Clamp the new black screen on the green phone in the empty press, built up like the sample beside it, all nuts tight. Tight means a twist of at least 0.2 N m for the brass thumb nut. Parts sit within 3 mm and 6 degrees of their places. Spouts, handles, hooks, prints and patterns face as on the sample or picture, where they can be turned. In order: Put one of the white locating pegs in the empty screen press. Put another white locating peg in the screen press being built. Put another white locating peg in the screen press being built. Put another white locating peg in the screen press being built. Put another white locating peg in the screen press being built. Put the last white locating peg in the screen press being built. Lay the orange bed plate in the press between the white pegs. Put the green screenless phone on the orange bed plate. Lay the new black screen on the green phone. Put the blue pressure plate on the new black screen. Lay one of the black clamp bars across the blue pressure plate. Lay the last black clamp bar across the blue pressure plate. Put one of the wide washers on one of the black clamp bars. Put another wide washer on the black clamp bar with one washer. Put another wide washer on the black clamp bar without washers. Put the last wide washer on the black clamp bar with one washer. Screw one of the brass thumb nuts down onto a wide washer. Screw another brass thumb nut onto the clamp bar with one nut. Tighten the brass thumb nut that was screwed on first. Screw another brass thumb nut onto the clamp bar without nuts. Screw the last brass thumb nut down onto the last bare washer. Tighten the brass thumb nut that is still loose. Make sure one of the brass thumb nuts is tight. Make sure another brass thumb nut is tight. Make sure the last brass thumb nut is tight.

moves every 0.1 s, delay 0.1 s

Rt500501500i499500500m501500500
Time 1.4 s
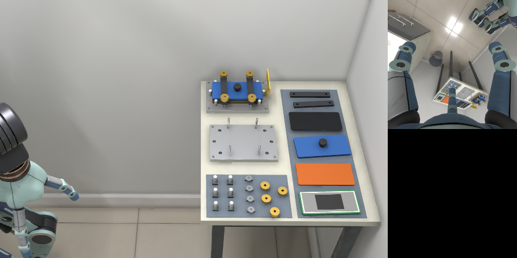C549 R423718382500600500498500600142t500418647i571541647m429541647e366630442

R500501500t500512500i490494500m510494500
R500503500
R500503500t500510499i491495499m509495499
Rt500507499i491495499m509495499
Rt500506500i490495500m510495500
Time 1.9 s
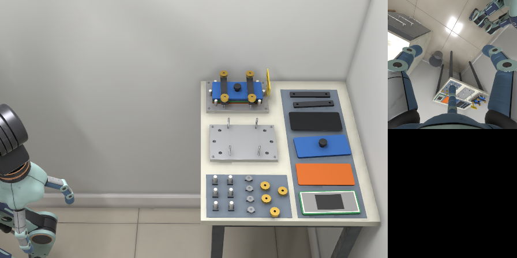C549 R423719382500600500498500600123t500430647i560535647m440535647e366630442

Rt500505500i490494500m510494500
Rt500506500i489494500m511494500
Rt500507500i490494500m510494500
Rt500508500i490494500m510494500
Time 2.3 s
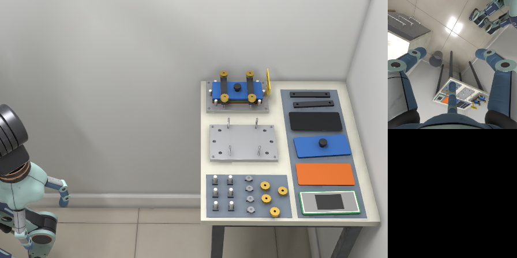C549 R423719382500600500498500600099t500438646i548528647m452528647e366630442

Rt500509500i490494500m510494500
Rt500509500i490494500m510494500
Rt500509500i490494500m510494500
Rt500511500i490494500m510494500 B501500500
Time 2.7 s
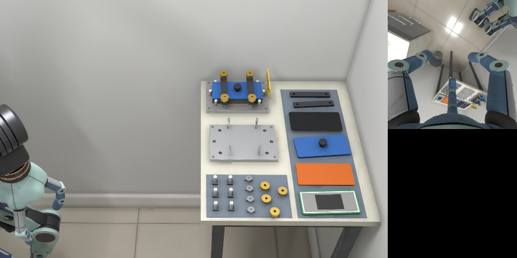C549 R423719382500600500498500600073t500449646i536521647m464521647e366630442

Rt500512500i489494500m511494500 B506500500
Rt500512500i489494500m511494500 B515501500
Rt500512500i489494500m511494500 B526502500
Rt500512500i495497500m505497500 B535503500
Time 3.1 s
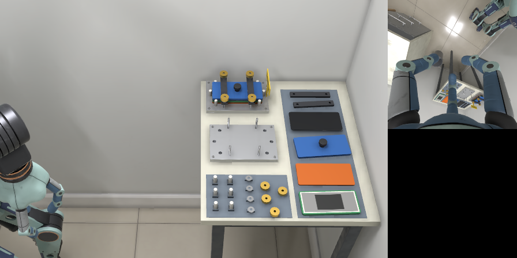C549 R425719382500600500498500600044t500463647i523514647m477514647e369630442

Rt500512500i496497500m504497500 B543503500
Rt500507500i498499499m502499499 B551503500
Rt500506497i488493494m512493494 B557503500
Rt500504500i499499500m501499500 B561504500
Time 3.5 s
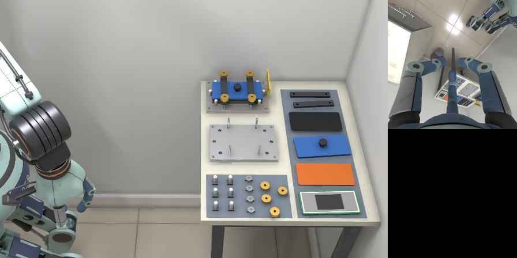C549 R444719383500600500498500600025t500478647i517510647m483510647e387630444

Rt500507497i492495496m508495496 B565504500
Rt500498502i504503503m496503503 B568505500
Rt500501500i499499500m501499500 B568505500
Rt500497502i505503503m495503503 B567504500
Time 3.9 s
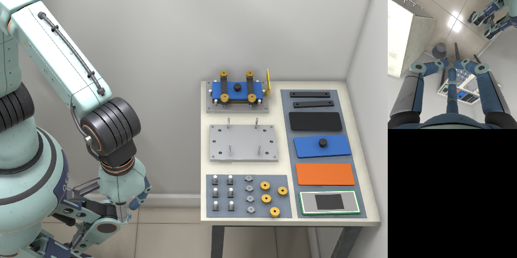C549 R468719385500600500498500600011t500483645i510506644m490506644e415630446

Rt500501500 B565504500
Rt500500501i503502501 B562504500
B558504500
B551503500
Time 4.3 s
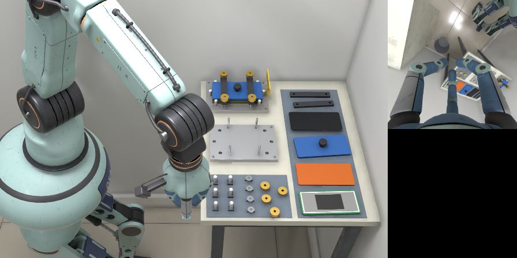C549 R498719387500600500498500600019t500481646i514508647m486508647e444630448

B545503500
B537503500
B528502500
B518501500
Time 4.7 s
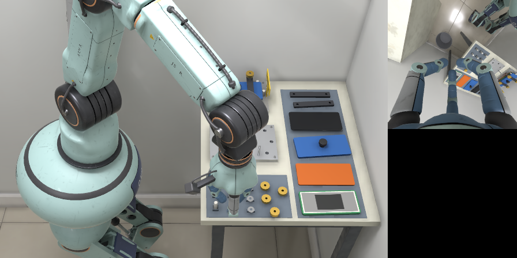C549 R522719389500600500498500600020t500482647i515509647m485509647e464630450

B508500500
hold
hold
hold
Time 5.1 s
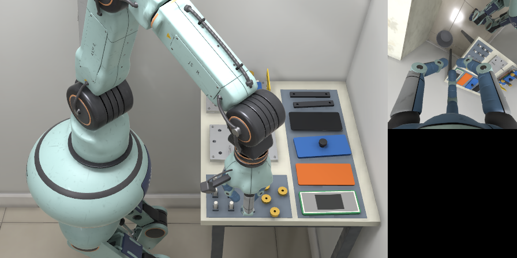C549 R526719389500600500498500600020t500482647i515509647m485509647e469630450

hold
hold
hold
hold
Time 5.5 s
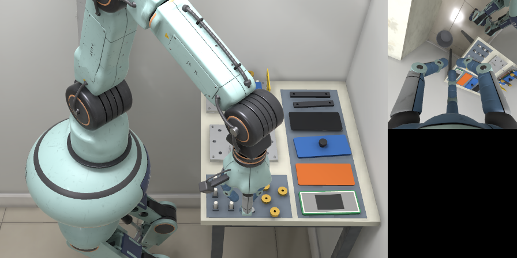C549 R526719389500600500498500600020t500482647i515509647m485509647e469630450

R500501500
R500507500e500507500
R499515500e500516501
R498522500e500523501
R499525500500500500500e501524500
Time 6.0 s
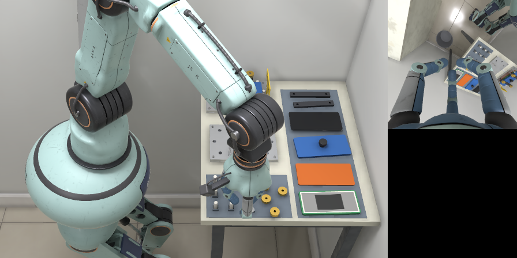C549 R526722389500600500498500600020t500482647i515509647m485509647e469633450

R501523500e501523500
R502520500e500522501
R501519500e500521501
R500518500e500520501
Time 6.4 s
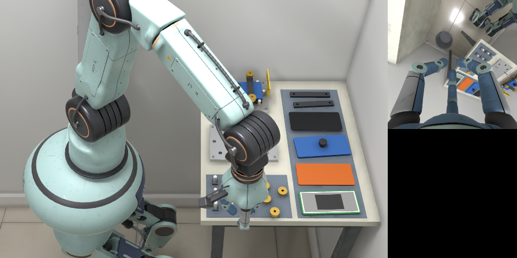C549 R526733389499600500498500600020t500482647i515509647m485509647e470643450

R500517500e500519501
R500513500e499518502
hold
hold
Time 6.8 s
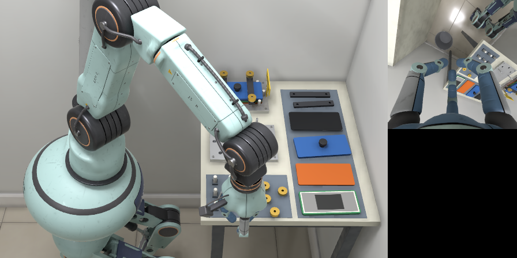C549 R526741389499600500498500600020t500482647i515509647m485509647e470652450

hold
R501501500
hold
R500500501
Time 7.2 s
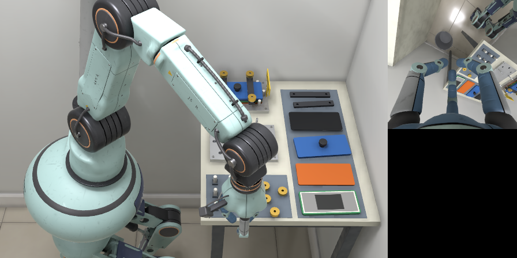C549 R526741389500600500498500600020t500482647i515509647m485509647e470652451

R499497504
R498493511
R496493525
R494496538
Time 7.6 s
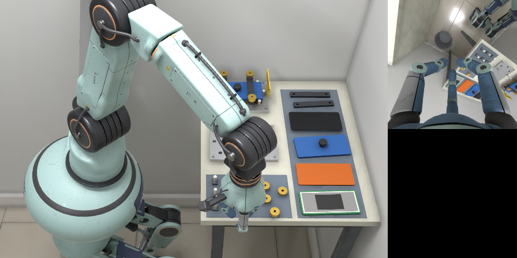C549 R526739392500600500498500600020t500482647i515509647m485509647e468651452

R492498548
R491499553
R490500556
R490501556
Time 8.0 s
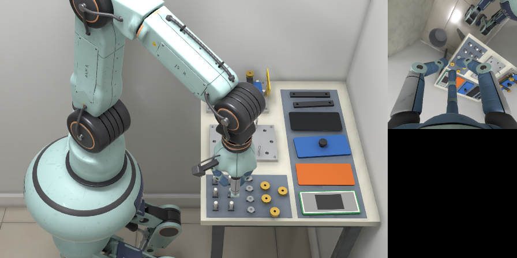C549 R523738411500600499498501600020t500482647i515509647m485509647e457649463

R491502555
R491505555
R492515551
R493527546
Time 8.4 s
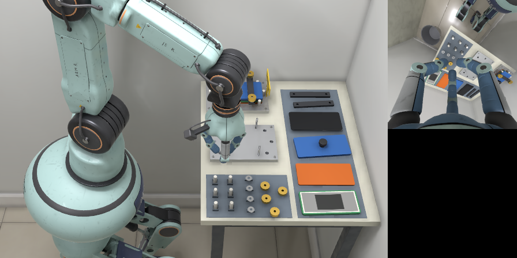C549 R519739435500600499498501600020t500482647i515509647m485509647e443648468

R495539536
R496548528501500499500
R498552520
R499555513
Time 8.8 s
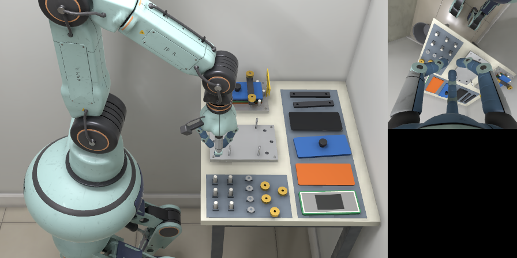C549 R516757453500600499498501600020t500482647i515509647m485509647e441647464

R500554507
R500550504
R499538502
R499525501
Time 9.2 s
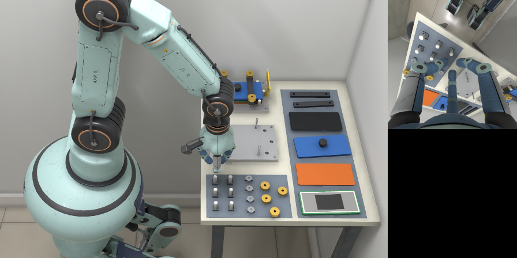C549 R515780456500600500498500600020t500482647i515509647m485509647e459649461

R500512500
R500504500
hold
hold
hold
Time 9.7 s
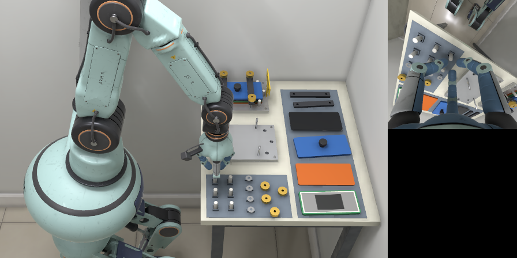C549 R515784456501600500498500600020t500482647i515509647m485509647e465650461

R500505499
R500511498
R501515497
R501516498
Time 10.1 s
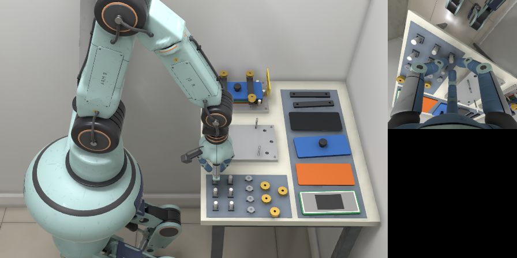C549 R515787456501600500498500600020t500482647i515509647m485509647e467651461

R501512499
R500508499
R500505499
R500502500
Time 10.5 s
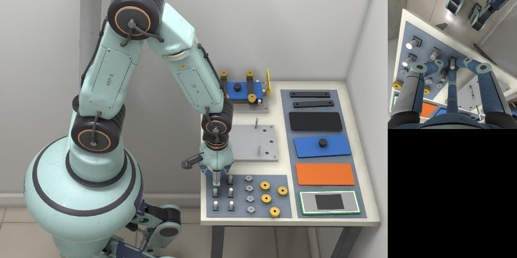C549 R515792455500600500498500600020t500482647i515509647m485509647e474653460

hold
hold
Rt500506500i496498500m505497500
hold
Rt500506500i496497500m505497500
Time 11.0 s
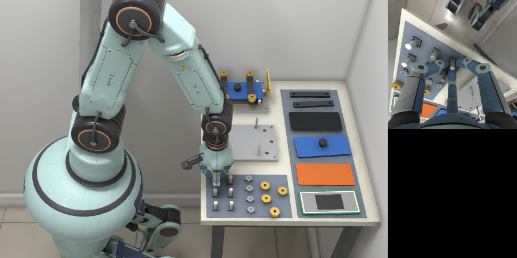C549 R515793455501600500498500600015t500485647i514508647m487508647e474653460

Rt500506500i496497500m505497500
Rt500506500i496497500m505497500
Rt500502499i498499499m503498498
Rt500510494i487493492m514492491
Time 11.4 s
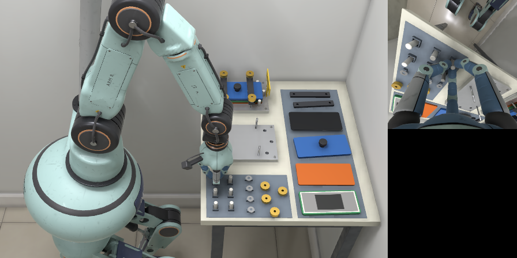C549 R516792455501600500498500600007t500490648i511506647m490506648e474653460

Rt500519487i477487482m524486481
Rt500524484i471483476m529483475
hold
Rt500522485
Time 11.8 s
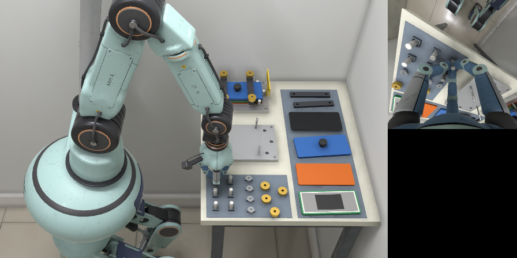C549 R516793455501600500498500600003t500491646i509506646m492505646e474653460

hold
Rm528484476
R500499500
R500493500
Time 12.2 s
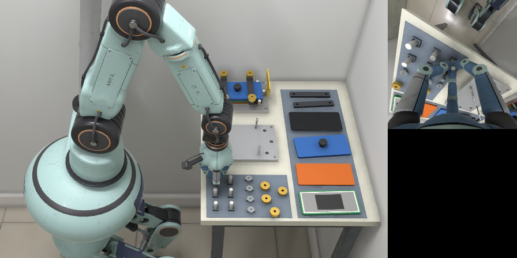C549 R516793455501600500498500600003t500492646i510506646m492505646e474653460

R500486503
R501484513500497500500
R502486524500494500500
R503490536500490501500
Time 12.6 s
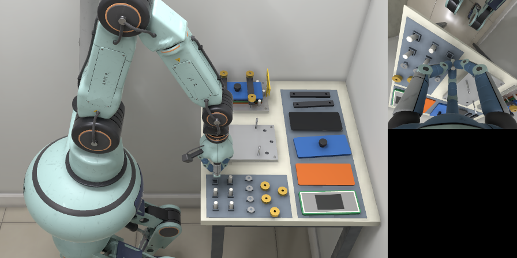C549 R516787459501600500495500600003t500492646i510506646m492505646e469651461

R504494545500487501500
R505497550501484500500
R505499551501482500500
R504501550501481500500
